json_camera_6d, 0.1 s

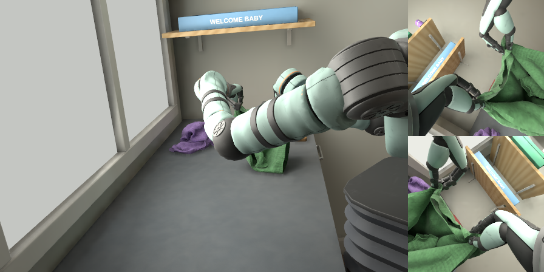R 242 -98 1158, 18 60 78, -11 -77 63, 0, tips 10 35 104, 19 45 106, 4 51 105. L 108 -97 1189, 19 61 77, -47 74 -47, 0, tips 14 -34 105, 18 -46 106, 3 -39 106. Base. Camera 1290, -9 -94 -32
{"right": {"position": [0.242, -0.098, 1.158], "rotation": [-0.978, 0.198, 0.071, -0.111, -0.772, 0.626], "gripper": 0.000, "thumb": [0.010, 0.035, 0.104], "index": [0.019, 0.045, 0.106], "middle": [0.004, 0.051, 0.105]}, "left": {"position": [0.108, -0.097, 1.189], "rotation": [0.862, 0.276, -0.424, -0.471, 0.745, -0.473], "gripper": 0.000, "thumb": [0.014, -0.034, 0.105], "index": [0.018, -0.046, 0.106], "middle": [0.003, -0.039, 0.106]}, "base": [0.000, 0.000, 0.000]}

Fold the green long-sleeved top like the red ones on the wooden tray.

{"right": {"position": [0.243, -0.099, 1.157], "rotation": [-0.978, 0.198, 0.070, -0.111, -0.772, 0.626], "gripper": 0.000, "thumb": [0.016, 0.060, 0.091], "index": [0.016, 0.024, 0.096], "middle": [0.004, 0.046, 0.102]}, "left": {"position": [0.108, -0.097, 1.188], "rotation": [0.862, 0.278, -0.424, -0.472, 0.745, -0.471], "gripper": 0.000, "thumb": [0.016, -0.062, 0.090], "index": [0.016, -0.029, 0.097], "middle": [0.004, -0.028, 0.099]}, "base": [0.033, -0.040, 0.000]}
